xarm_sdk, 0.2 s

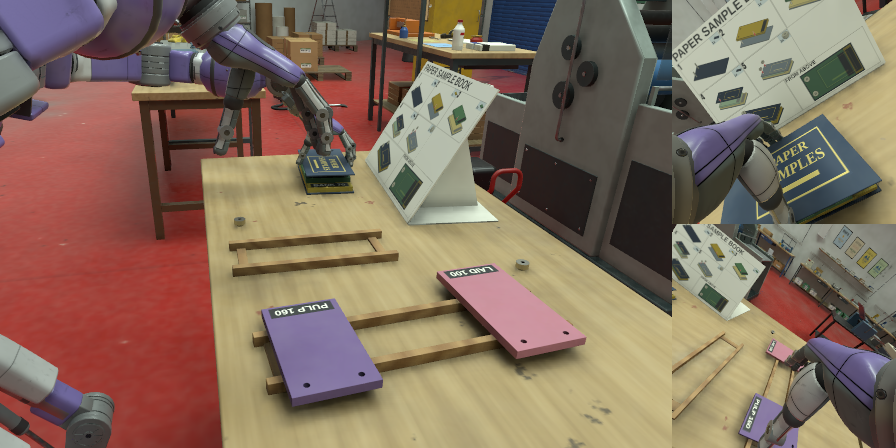R 450 -185 251, 0 0 -100, 100 0 0, 96, tips 15 -12 123, 21 106 124, 4 106 125, -13 107 122. L 645 373 46, -1 -1 -100, -100 1 1, 96, tips 1 17 119, 22 -102 124, 4 -108 125, -14 -104 120. Base. Camera 382 -791 419, 22 89 -41, 97 -23 3
right.set_servo_cartesian([450.1, -185.2, 251.2, 180.0, 0.0, 90.0])
right.set_gripper_position(850)
right.move_thumb(15.0, -12.0, 123.1)
right.move_index(21.1, 105.6, 124.2)
right.move_middle(4.0, 106.3, 125.3)
right.move_ring(-12.5, 106.7, 121.6)
left.set_servo_cartesian([645.3, 373.1, 45.6, 179.3, -0.8, -90.8])
left.set_gripper_position(850)
left.move_thumb(1.5, 16.9, 119.1)
left.move_index(22.1, -101.9, 123.5)
left.move_middle(3.9, -107.8, 125.0)
left.move_ring(-14.1, -104.3, 120.0)
base.move(0.0, 0.0, 0.0)

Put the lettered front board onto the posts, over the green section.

left.set_servo_cartesian([645.8, 372.2, 40.6, 179.3, -0.9, -91.0])
left.set_gripper_position(809)
left.move_thumb(1.2, -1.9, 123.5)
left.move_index(21.4, -88.8, 125.8)
left.move_middle(3.8, -107.6, 125.0)
left.move_ring(-13.8, -95.4, 120.7)
